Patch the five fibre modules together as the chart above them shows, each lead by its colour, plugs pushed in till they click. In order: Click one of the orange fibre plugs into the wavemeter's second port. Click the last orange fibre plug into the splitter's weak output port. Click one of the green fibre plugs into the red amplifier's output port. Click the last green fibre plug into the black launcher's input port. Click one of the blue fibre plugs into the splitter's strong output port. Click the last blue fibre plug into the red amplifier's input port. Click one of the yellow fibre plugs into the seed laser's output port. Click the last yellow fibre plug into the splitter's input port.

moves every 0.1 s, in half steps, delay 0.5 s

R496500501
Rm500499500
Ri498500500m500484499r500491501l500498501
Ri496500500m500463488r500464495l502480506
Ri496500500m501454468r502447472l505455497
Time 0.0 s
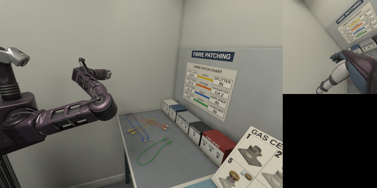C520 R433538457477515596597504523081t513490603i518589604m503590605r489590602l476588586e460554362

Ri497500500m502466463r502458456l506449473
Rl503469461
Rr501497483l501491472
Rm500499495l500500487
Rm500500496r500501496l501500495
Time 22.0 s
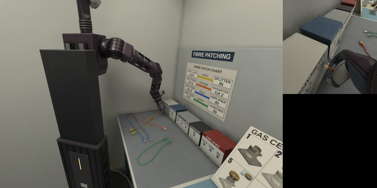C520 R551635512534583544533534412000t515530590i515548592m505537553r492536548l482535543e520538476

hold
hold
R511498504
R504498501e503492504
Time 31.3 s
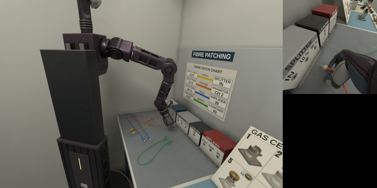C520 R556634452538583541525533409003t515526590i516545592m506538555r492536548l482534544e535527441

Rm500500501r500500501
Rt501503499
R502498502500496500500
R513498504500488500500
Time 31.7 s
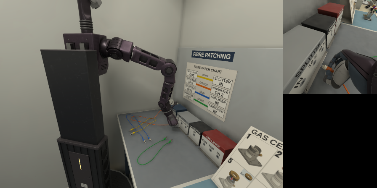C520 R562635454537583542526534410003t515526590i516545592m506538554r492536548l481535543e535528441

R519496503500486500500
R517496503500490500500
R513498504
R511498504
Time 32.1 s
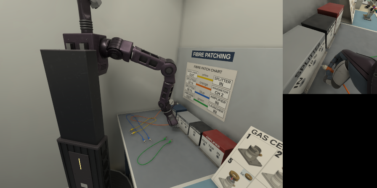C520 R562635454537583542526534410003t515526590i516545592m506538554r492536549l482534544e535528441

R507498505
hold
Ri501496497
Rt501504498i501495497r499500499
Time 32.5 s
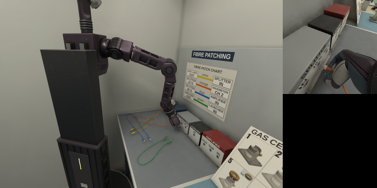C520 R565635454534583545533534412003t515526591i516545592m506538555r492536549l482534544e535528441

Rt501505498m500500499
R500500502t501509496i502492495
R503500504t502517491i504485489m500499500
R507500505t504525483i505477479
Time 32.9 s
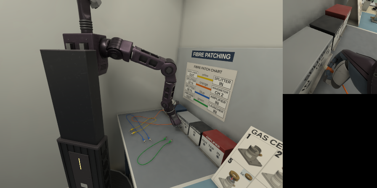C520 R567635455534583545533534412003t515526591i516545592m506538555r492536549l482534544e535528441

R508498509t504526482i504476476
R510498508500500500500t505527482i506475476m500501499l500501499
Ri507475476
R507498507r500501499
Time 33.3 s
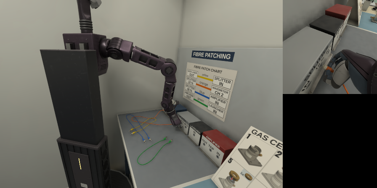C520 R567635455534583545533534412002t515527590i518546592m506538554r491536548l482534544e535528441

Rm500500499
hold
hold
R506496509499508504500
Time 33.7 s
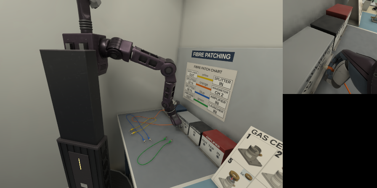C520 R568635455533583545533534412000t514529590i516546591m506537554r491536548l482535543e535528442

R508496511498518509500
R510496512498518509500
R512496512499514506500
R514498511498508502500
R514498510
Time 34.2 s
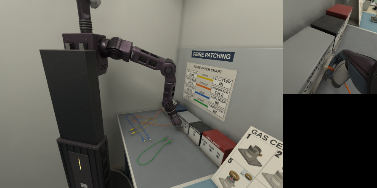C520 R568635455533583545533534412000t514530590i516546592m506538553r491537547l482535543e535528442

hold
hold
hold
R507498507
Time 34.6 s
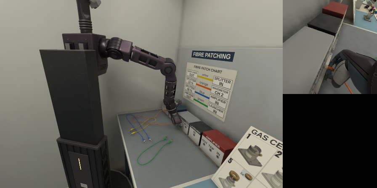C520 R568635456533586540520535408000t514530590i515547592m506538553r491537547l482535543e535528444

R503498504
R498498502
R496498501
hold
hold
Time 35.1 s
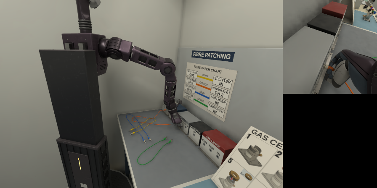C520 R569635456533586539520534408000t513531590i515547592m506538553r491537547l482535543e535528444

Rt504519486i505478483
Rt501507496i502491496
Rt500499500i500501500
Rt500497500i499503500
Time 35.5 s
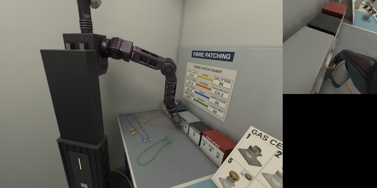C520 R568635456534586539520534408000t514531590i515547592m506538553r491537547l482535543e535527444

R498500502500500498500t500495500i499504499
Rt500491501i498509499m500499504r500498502l500499503
Rt500494501i498509499m500500505r500499503
Ri499504500m500500506r500498505l501498505
Rt501500500m500500505r500499503l500500503
